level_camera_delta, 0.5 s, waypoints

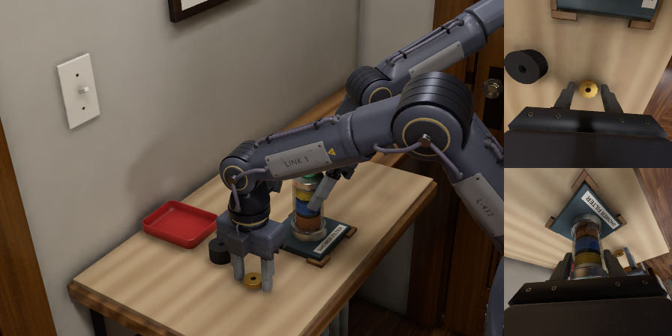R 75 656 1038, -49 86 -12, 23 0 -97, 57. L -33 740 905, 0 100 0, 82 0 -57, 48. Camera 1627, -2 50 87, 100 5 0

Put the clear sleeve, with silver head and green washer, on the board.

R500490500500500500496 L510447487500521507500
